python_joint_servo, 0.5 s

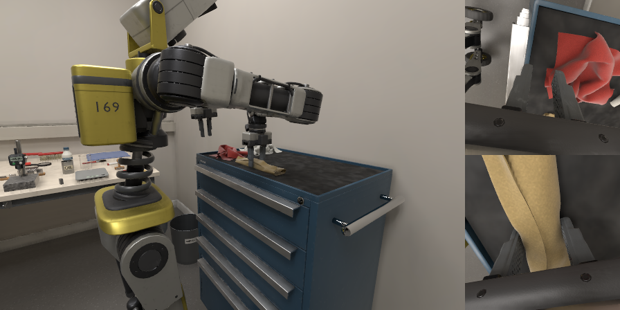R joints 81 11 -88 86 -99 90 -14, 433 17 411, 0 0 -100, 100 -1 0, 44. L joints 97 74 -88 128 -88 93 -36, 352 283 506, 9 1 -100, 100 0 9, 25. Torso joints 484. Base. Camera -117 -626 614, 55 81 -20, 83 -56 0
right.servo_j([1.409, 0.184, -1.536, 1.507, -1.731, 1.566, -0.241])
right.gripper.move(0.044)
left.servo_j([1.692, 1.293, -1.541, 2.236, -1.532, 1.616, -0.626])
left.gripper.move(0.025)
torso.move(0.484)
base.move(0.000, 0.000, 0.000)

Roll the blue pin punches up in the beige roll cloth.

right.servo_j([1.409, 0.184, -1.536, 1.508, -1.732, 1.565, -0.240])
right.gripper.move(0.041)
